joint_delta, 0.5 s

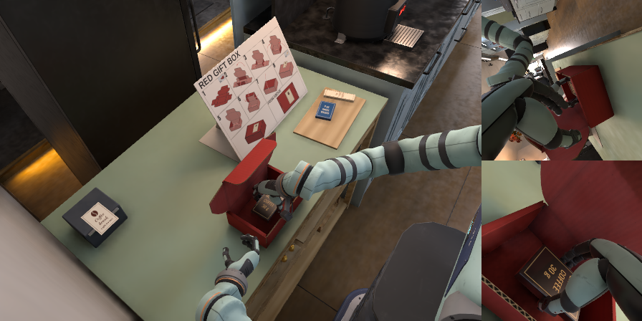R joints 50 13 -45 96 45 -114 96, 516 4 45, -1 -1 -100, 100 -1 -1, 53, tips 13 6 105, 18 71 105, 4 72 105. L joints 18 22 8 113 106 -95 -91, 490 178 114, 79 -38 -48, 44 90 1, 35, tips 12 -16 104, 18 -63 105, 3 -63 106. Torso joints 221. Base. Camera 237 406 853, 42 -47 -78, -80 -60 -7

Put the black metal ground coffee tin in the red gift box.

R489509473467461576482485t501514500i500491500m500496499 L500500500499500500499501t500500500i500500500m500500500
